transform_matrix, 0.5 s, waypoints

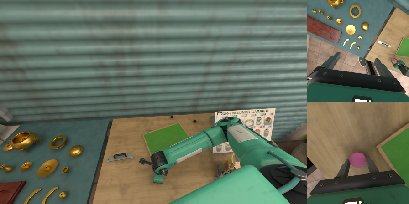R 339 -134 28, 0 0 -100, 89 -45 0, 51. L 548 404 501, 0 0 -100, 0 -100 0, 110. Base. Head -20 40. Camera 135 -28 789, 72 -26 -65, -34 -94 0
right matrix: 0.454 0.891 0.003 0.339 0.891 -0.454 -0.004 -0.134 -0.002 0.004 -1.000 0.028; gripper: 0.051
left matrix: 1.000 0.001 -0.002 0.548 0.001 -1.000 -0.001 0.404 -0.002 0.001 -1.000 0.501; gripper: 0.110
base: 0.000 0.000 0.000
head: -0.349 0.699

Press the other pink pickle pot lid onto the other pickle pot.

right matrix: 0.804 0.595 -0.005 0.358 0.595 -0.804 0.000 -0.209 -0.004 -0.003 -1.000 0.099; gripper: 0.037
head: -0.347 0.700
